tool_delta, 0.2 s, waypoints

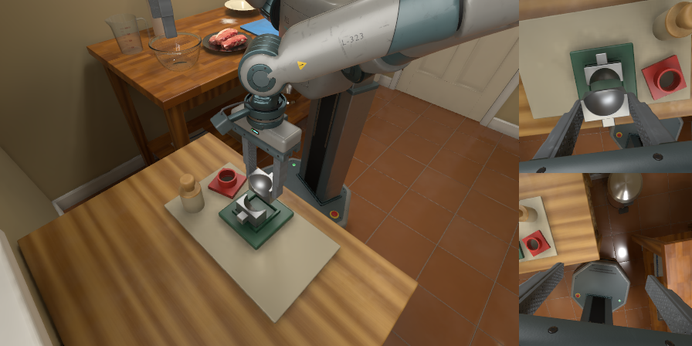R -224 228 693, 0 100 0, -45 0 90, 128. L 12 445 386, 1 100 0, -71 1 70, 66. Camera 1447, 0 73 68, 100 -1 0

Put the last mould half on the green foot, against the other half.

R500500500500500500500 L500502532500500500490
